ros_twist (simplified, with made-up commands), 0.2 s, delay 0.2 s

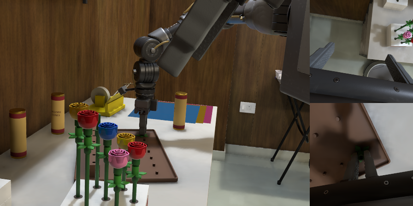R 378 -621 24, 0 0 -100, -34 -94 0, 13. L 509 311 409, 45 -22 -87, -45 -89 0, 110. Base. Camera 617 683 451, -20 -95 -24, -98 19 6

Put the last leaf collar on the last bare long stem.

right_twist: {linear: {x: 0.026, y: 0.075, z: 0.104}, angular: {x: 0.00, y: 0.01, z: 0.13}}
right_gripper: {position: 0.010}
left_twist: {linear: {x: 0.000, y: 0.000, z: 0.000}, angular: {x: 0.00, y: 0.00, z: 0.00}}
left_gripper: {position: 0.110}
cmd_vel: {linear: {x: 0.000, y: 0.000}, angular: {z: 0.00}}
